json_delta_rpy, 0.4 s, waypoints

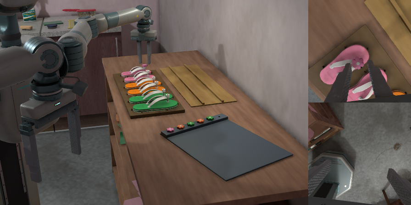R 474 -290 250, 0 0 -100, 0 -100 0, 128. L -21 932 90, 0 0 -100, 98 22 0, 37. Base. Camera 1112 -925 753, -47 80 -38, 87 49 -3

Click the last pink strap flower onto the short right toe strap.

{"right": {"position": {"x": -0.1, "y": -0.7, "z": -0.3}}, "left": {"position": {"x": 60.9, "y": -77.6, "z": 19.5}, "rotation": {"roll": 0.1, "pitch": 0.0, "yaw": -4.8}, "grip": 0.32}}
